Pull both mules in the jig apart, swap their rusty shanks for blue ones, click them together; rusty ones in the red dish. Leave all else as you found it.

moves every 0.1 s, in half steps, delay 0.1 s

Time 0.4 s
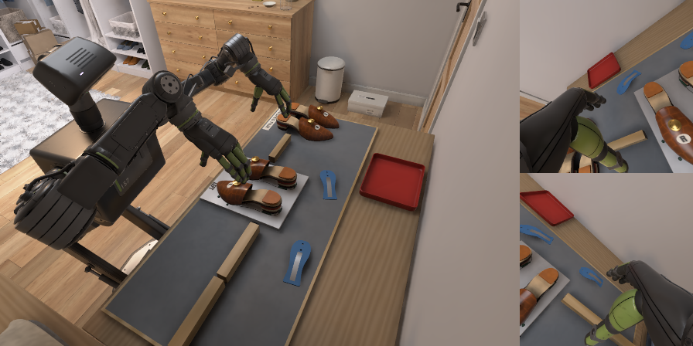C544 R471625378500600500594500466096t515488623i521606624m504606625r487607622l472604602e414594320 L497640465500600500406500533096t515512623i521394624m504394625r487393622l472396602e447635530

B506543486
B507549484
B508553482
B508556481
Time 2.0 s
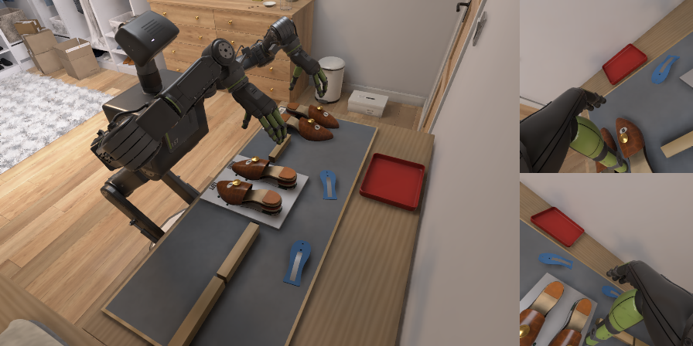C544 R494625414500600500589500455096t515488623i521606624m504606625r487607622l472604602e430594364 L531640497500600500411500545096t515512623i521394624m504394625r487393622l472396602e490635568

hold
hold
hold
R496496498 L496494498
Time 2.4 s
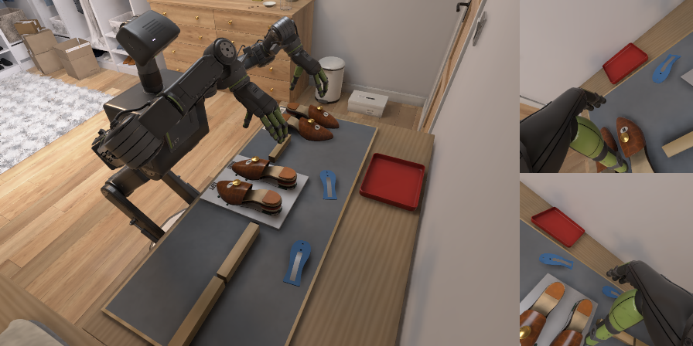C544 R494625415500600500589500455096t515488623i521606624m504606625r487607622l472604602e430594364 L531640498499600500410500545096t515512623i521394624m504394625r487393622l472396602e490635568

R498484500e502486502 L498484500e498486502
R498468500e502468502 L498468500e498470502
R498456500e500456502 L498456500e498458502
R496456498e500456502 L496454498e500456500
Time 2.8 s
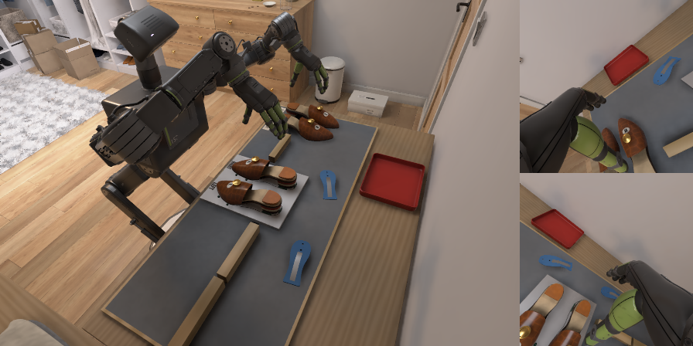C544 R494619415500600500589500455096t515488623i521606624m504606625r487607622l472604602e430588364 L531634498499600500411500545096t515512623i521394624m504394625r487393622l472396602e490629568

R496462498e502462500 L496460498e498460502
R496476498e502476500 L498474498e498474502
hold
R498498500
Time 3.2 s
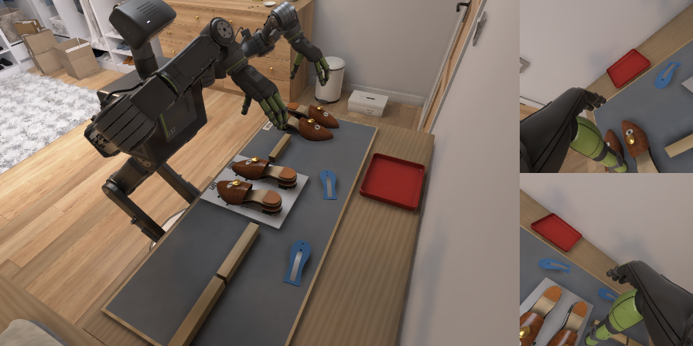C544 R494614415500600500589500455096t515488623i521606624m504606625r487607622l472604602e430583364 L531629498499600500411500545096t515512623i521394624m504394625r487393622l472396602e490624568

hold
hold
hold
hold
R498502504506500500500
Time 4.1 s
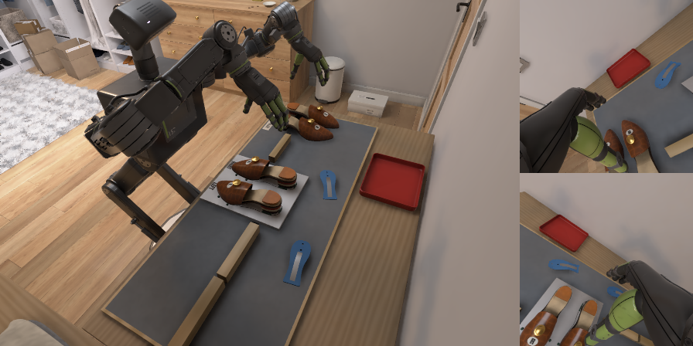C544 R495617420498599512588508453096t515488623i521606624m504606625r487607622l472604602e431585364 L531629498499600500411500545096t515512623i521394624m504394625r487393622l472396602e490624568

R507526554553510511500e516532491 L496498500
R505522562561514517500e517542489
R501514568569516521500e517546487
R500504574575520526500e515550485
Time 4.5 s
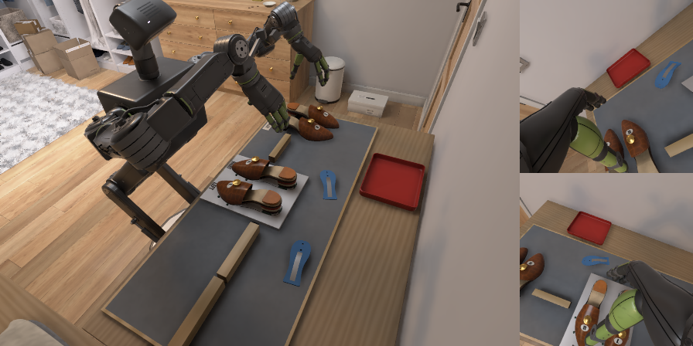C544 R497622436489581557580541457096t515488623i521606624m504606625r487607622l472604602e436594361 L531629498499600500410500545096t515512623i521394624m504394625r487393622l472396602e490624568

R496486572582522532500e511550483
R491468567586522536500e505550482
R487448557586520538500e499548480
R486430543586520542500e493542478
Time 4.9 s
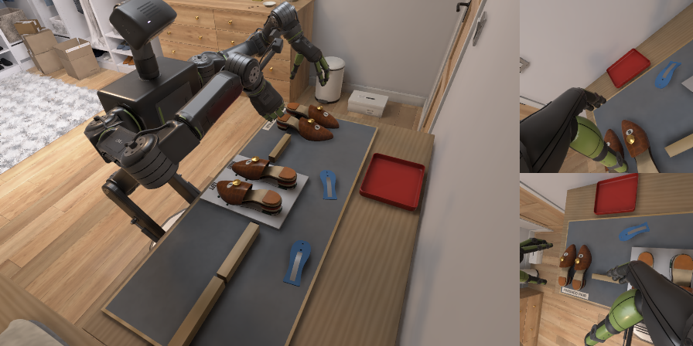C544 R496614452488529595560579483096t515488623i521606624m504606625r487607622l472604602e437605357 L531629498499600500410499545096t515512623i521394624m504394625r487393622l472396602e490624568

R485414525586520544500e487540475
R488404507584520546500e483534475
R491400488584518546500e477532473
R499400470582520548500e475532473
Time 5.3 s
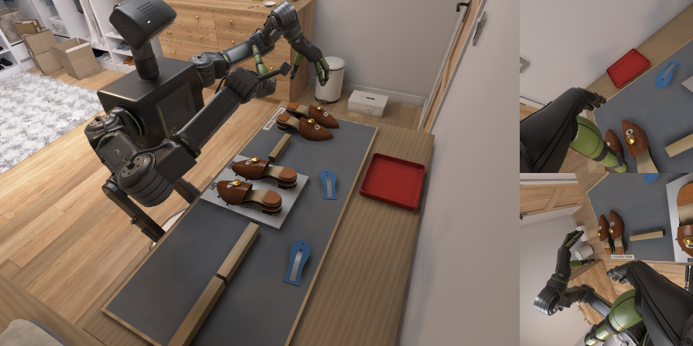C544 R495596456501473596535590525096t515488623i521606624m504606625r487607622l472604602e434610354 L531629498499600500411500545096t515512623i521394624m504394625r487393622l472396602e489624568

R506406452581520552500e471526473
R513416437579520556500e469524474
R522434423577522558500e467526474
R530454410575522562500e465522476
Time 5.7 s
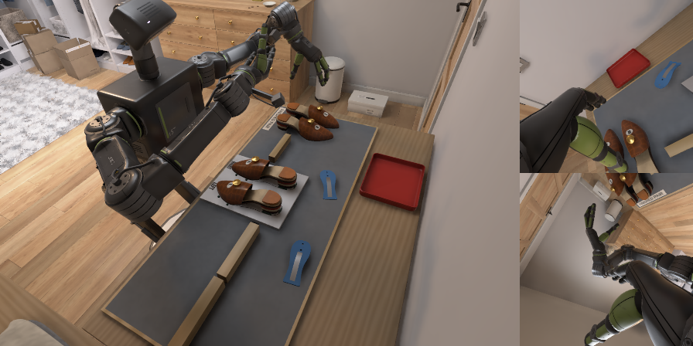C544 R499575443535430563510569572096t515488623i521606624m504606625r487607622l472604602e428615348 L531629498499600500411500545096t515512623i521394624m504394625r487393622l472396602e489624568

R535480404571522567500e463524476
R535506402570522571500
R531530404566524573500
R528554411560522573500e463522482
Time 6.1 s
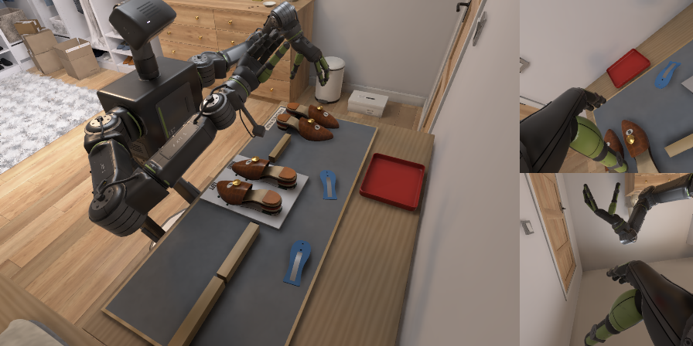C544 R510575418582443510501519598096t515488623i521606624m504606625r487607622l472604602e418621341 L531629498499600500411500545096t515512623i521394624m504394625r487393622l472396602e489624568

R518574419556522573500
R505594432552520576500
R491604440548518576500e463514486
R476608453542518576500e465514488
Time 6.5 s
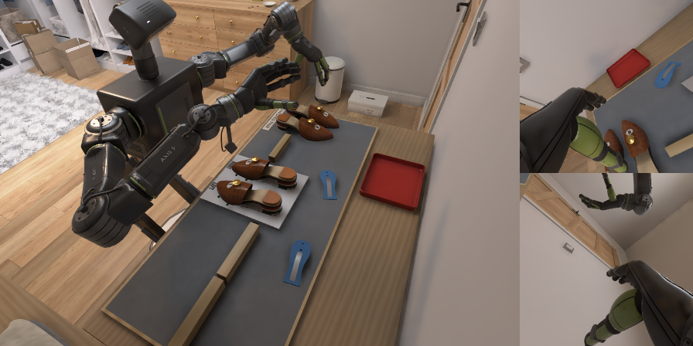C544 R513593403598489484514486598096t515488623i521606624m504606625r487607622l472604602e412624339 L531629498499600500411500545096t515512623i521394624m504394625r487393622l472396602e489624568

R462612464538516574500e465512490
R449608474534514570500e466506492
R439606485527512569500e465510490
R429596491523510565500e470506493
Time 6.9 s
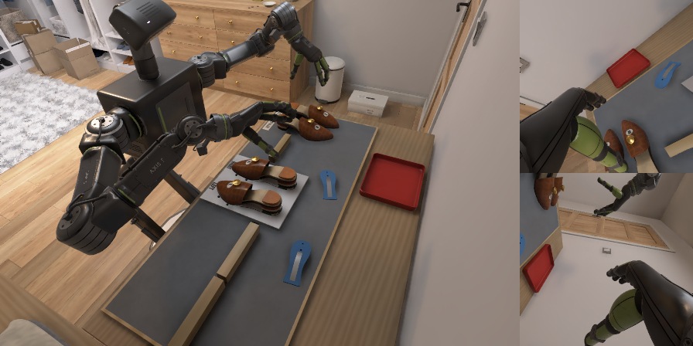C544 R502623396583552478539474588096t515488623i521606624m504606625r487607622l472604602e402628336 L531629498499600500411500545096t515512623i521394624m504394625r487393622l472396602e489624568

R426586496521510561500e474506495
R422574500517508555500e476504497
R424564504513506551500e478504495
R428552504510504546500e480500497
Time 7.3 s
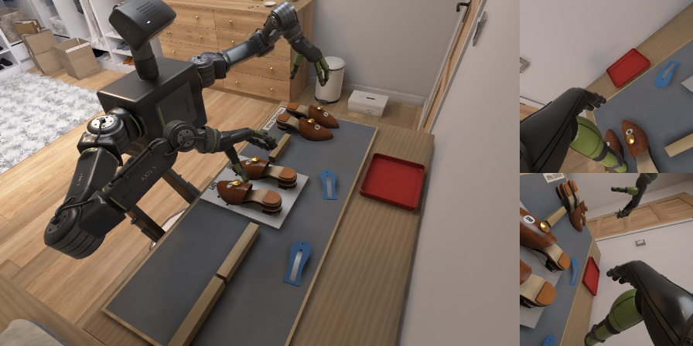C544 R487639395557581483553481583096t515488623i521606624m504606625r487607622l472604602e397629335 L531629498499600500410499545096t515512623i521394624m504394625r487393622l472396602e489624568

R432544503508502540500e480502497
R440532503508502534500e484500499
R450524504505502528500e490504498
R462516504503502520500
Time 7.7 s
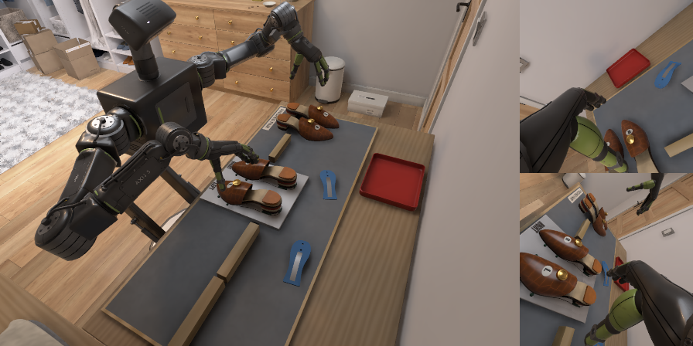C544 R472649397532594487558491581096t515488623i521606624m504606625r487607622l472604602e392629335 L531629498499600500411500545096t515512623i521394624m504394625r487393622l472396602e489624568

R474512501501500514500
R484506501500500508500
hold
hold
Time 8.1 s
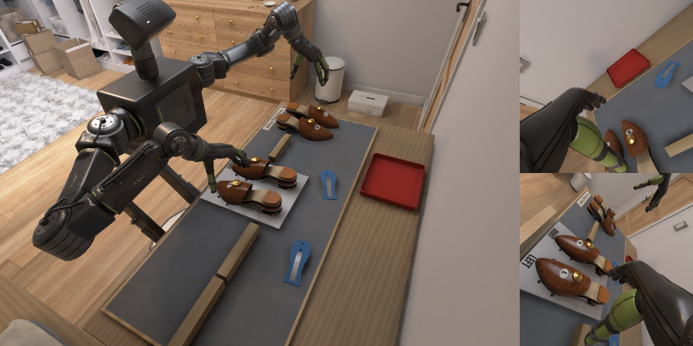C544 R467651397523597488559496580096t515488623i521606624m504606625r487607622l472604602e391629334 L531629498499600500411500545096t515512623i521394624m504394625r487393622l472396602e489624568

hold
hold
hold
R498496498
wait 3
Lt507496501i500497499m500499500
Lt537473501i501491496m500491499r500496499
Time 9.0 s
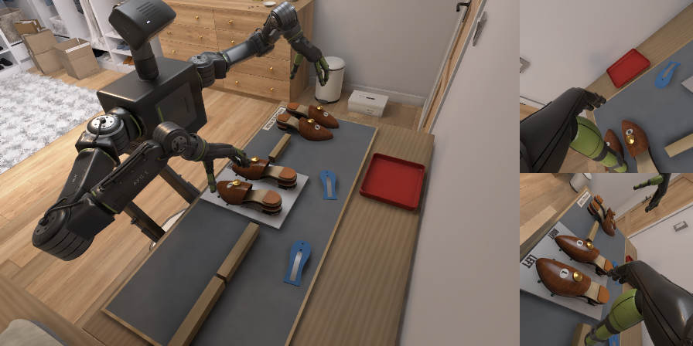C544 R467651397523597488559496580096t515488623i521606624m504606625r487607622l472604602e391629334 L531629498499600500411500545096t515512623i521394624m504394625r487393622l472396602e489624568

Lt558443487i503475486m500478495r498487495l497496497
Lt550418467i505470479m500461483r496472485l494491493
Lt511412453i505470475m500464479r496469480l490484486
Lt486438464i503484485r497479484l491484485
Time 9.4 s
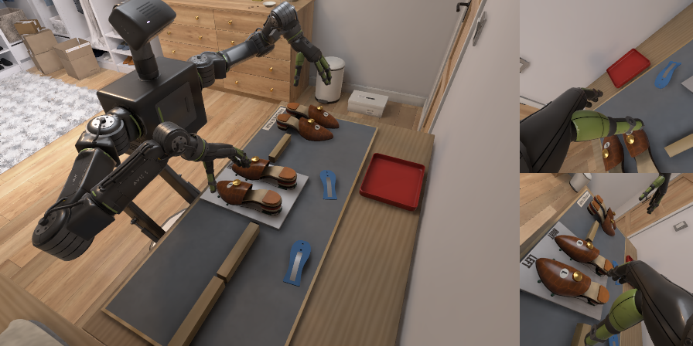C544 R467651397523597488559496580096t515488623i521606624m504606625r487607622l472604602e391629334 L531629498499600500410500545074t574460612i524373613m504370620r486379616l470394601e489624568

Li501495495m500492492l494492492
Lt489492497i499502502m500500499
Lt495506506i493526520m500521514r500511509l499501500
Lt492521511i491558527m500574519r502552521l502523512
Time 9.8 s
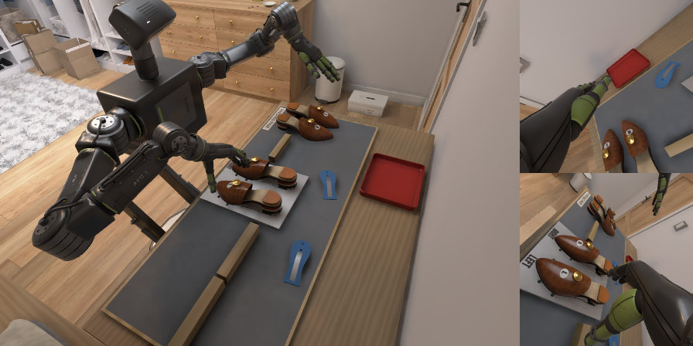C544 R467651397523597488559496580096t515488623i521606624m504606625r487607622l472604602e391629334 L531629498499600500411500545029t560400577i526362604m504350605r483358601l462383592e489624568

Lt482534510i493578519m501600485r506591498l510562505
Lt471543500i497562506m502580456r507586459l515575476
Lt471537494m502536454r504548450l512551456
Lt482523494i501515497m501507478r502512468
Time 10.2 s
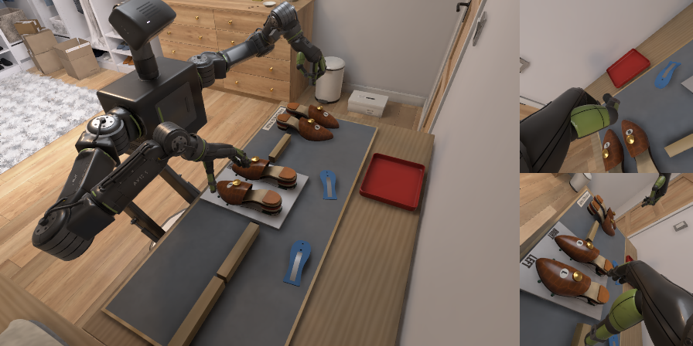C544 R467651397523597488559496580096t515488623i521606624m504606625r487607622l472604602e391629334 L531629498499600500411500545000t537438586i517442627m505454587r489457588l472456586e489624568

Lt490510496i500506498m501501493l503501485
Rt500501500i500499500m500499500r500499500l500499500 Li500506498r500500494l501500495
R502506510498496498500t500505502i500497501r500495500l500497502 L493502488500504500500t497502498l500500498
R507520524496492494500t500523504i500489503m500493501 L489510471498512502500
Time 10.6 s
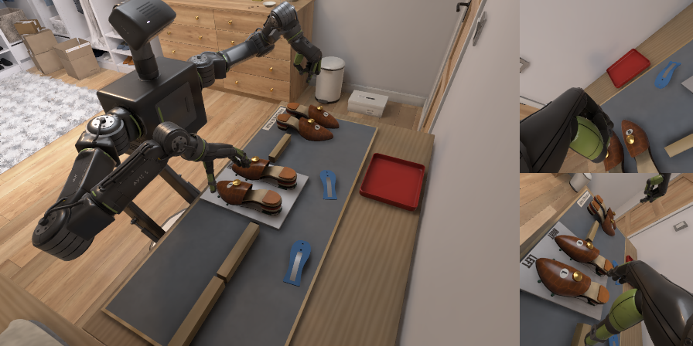C544 R467651397523596488559496581096t515489623i521605624m504606625r487606622l472603603e392629335 L531629498499600500411500545000t522454581i517451625m506456574r490460567l478461560e490624568

R516540541492488490500t500510502i500494501m500498500 L482518451498522504500i500501500
R523556555485484487500t500520502i500489502m500495500 L475524437498530506500
R523572557485482487500t500489498i500504499m500499500 L472528427496534506500
R518584547489484487500m500499500 L470530425496536506500
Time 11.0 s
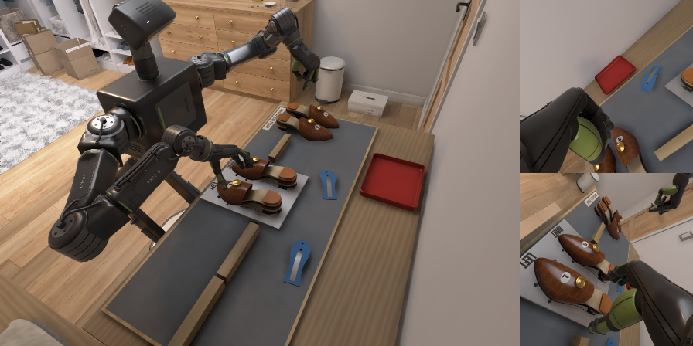C544 R472661407532593483550499586075t515507627i521594627m504601626r488602622l472601604e402635337 L527634487496600499420497560000t521456580i517452624m506456574r490460566l478461560e494626563

R511578529494490490500 L470530425496536504500
R503560514 L468528423496536504500
R498536502 L468526423496536506500
L470528423498536506500
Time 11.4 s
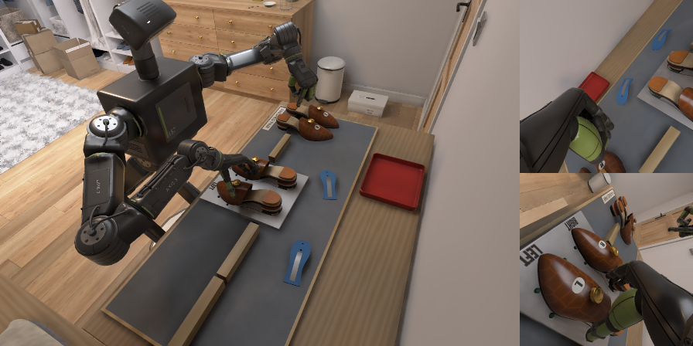C544 R474675412537591481545500589093t515493625i521601626m504601626r488602622l472601604e404643339 L522640472492600498437496577000t521456580i517453624m506456574r490460566l478461560e499629557

L470528425498534506500
R498498500 L470528427496534506500
L470528427496534504500
L470528425496534504500
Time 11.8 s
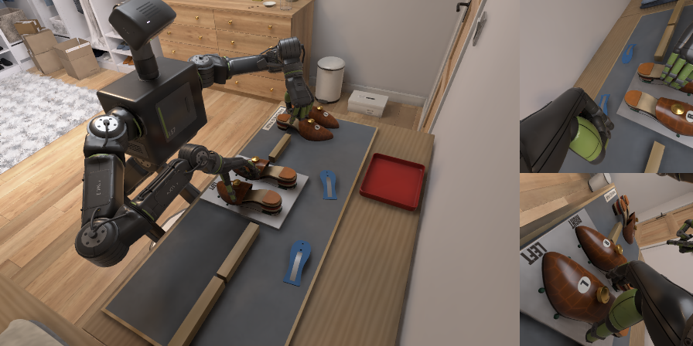C544 R474677412537591481545500589093t515492624i521601626m504601626r488602622l472601604e404644339 L515647454487599500462495593000t521456580i517453624m506456574r490460566l478461560e507635541

L470528425496534506500e519520439
L470528425496536506500e517518435
L470528425496536504500
L470530425496534504500
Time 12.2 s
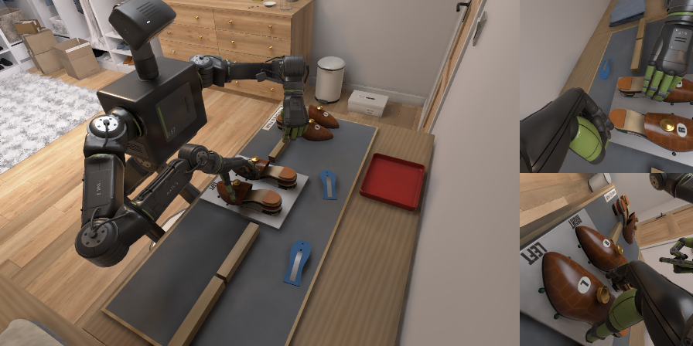C544 R474678412537591481545500589093t515492624i521601626m504601626r488602622l472601604e404644339 L509654438482598502489496599000t521456580i517453624m506456574r490460566l478461560e511639526

L470528427496534504500
L466530430496534506500
L463532434498534506500
L461534436498534504500
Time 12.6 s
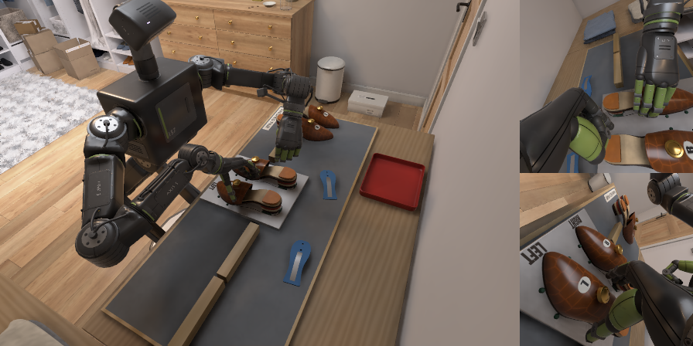C544 R474677412537591481545500589093t515492624i521601626m504601626r488602622l472601604e404644339 L502660422479598505515498599000t521456580i517453624m506456574r490460566l478461560e511644509

L453534440498534504500
L445536447500534506500
L452538460500528504500
L469538478500518502500
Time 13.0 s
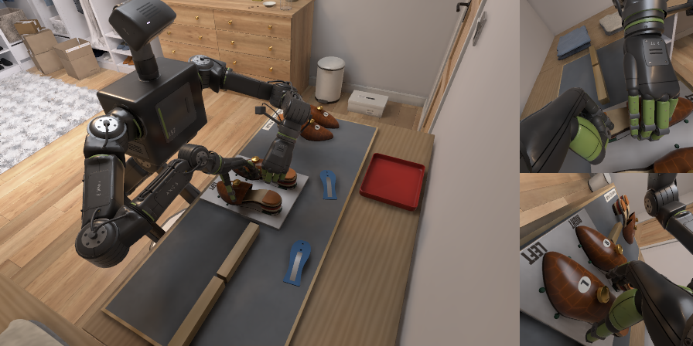C544 R474677412537591481545500589093t515492624i521601626m504601626r488602622l472601604e404644339 L492669409477597511540499592000t521456580i517453624m506456574r490460566l478461560e508648494

L486528493500508500500
L496512500
hold
hold
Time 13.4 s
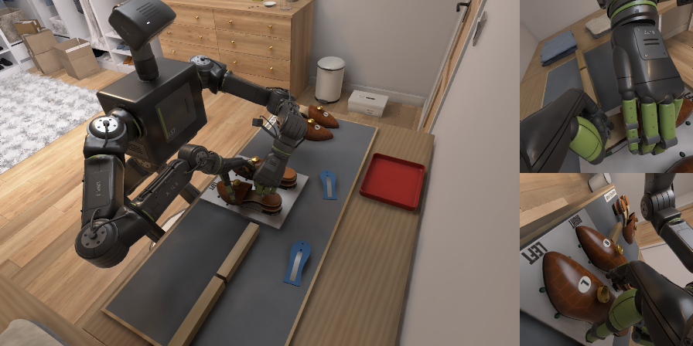C544 R474677412537591481545500589093t515492624i521601626m504601626r488602622l472601604e404644339 L489674407477597512545499589000t521456580i517453624m506456574r490460566l478461560e507650492

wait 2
L498496504
R500498504
L498496504
hold
